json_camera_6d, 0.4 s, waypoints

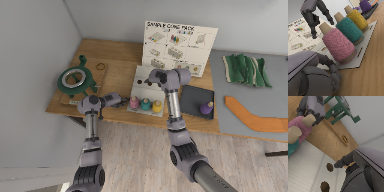R 64 -75 762, 5 15 99, -93 -34 10, 69, tips 15 -11 123, 26 103 125, 5 44 74, -11 40 66, -27 38 59. L -142 52 815, 27 29 92, -79 61 4, 0, tips 33 -78 95, 26 -110 121, 5 -40 64, -11 -38 59, -27 -36 55. Base. Camera 731, 0 -47 -88
{"right": {"position": [0.064, -0.075, 0.762], "rotation": [-0.351, 0.928, -0.125, -0.935, -0.339, 0.104], "gripper": 0.069, "thumb": [0.015, -0.011, 0.123], "index": [0.026, 0.103, 0.125], "middle": [0.005, 0.044, 0.074], "ring": [-0.011, 0.040, 0.066], "little": [-0.027, 0.038, 0.059]}, "left": {"position": [-0.142, 0.052, 0.815], "rotation": [0.547, 0.738, -0.396, -0.792, 0.609, 0.040], "gripper": 0.000, "thumb": [0.033, -0.078, 0.095], "index": [0.026, -0.110, 0.121], "middle": [0.005, -0.040, 0.064], "ring": [-0.011, -0.038, 0.059], "little": [-0.027, -0.036, 0.055]}, "base": [0.000, 0.000, 0.000]}

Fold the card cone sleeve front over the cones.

{"right": {"position": [0.093, -0.092, 0.775], "rotation": [-0.721, 0.573, -0.390, -0.677, -0.705, 0.214], "gripper": 0.046, "thumb": [0.015, 0.007, 0.125], "index": [0.025, 0.091, 0.126], "middle": [0.005, 0.044, 0.074], "ring": [-0.012, 0.040, 0.065], "little": [-0.027, 0.037, 0.059]}, "left": {"position": [-0.142, 0.055, 0.818], "rotation": [0.548, 0.737, -0.396, -0.796, 0.605, 0.023], "gripper": 0.000, "thumb": [0.033, -0.078, 0.095], "index": [0.025, -0.102, 0.123], "middle": [0.005, -0.040, 0.063], "ring": [-0.011, -0.038, 0.059], "little": [-0.027, -0.036, 0.055]}, "base": [0.000, 0.000, 0.000]}
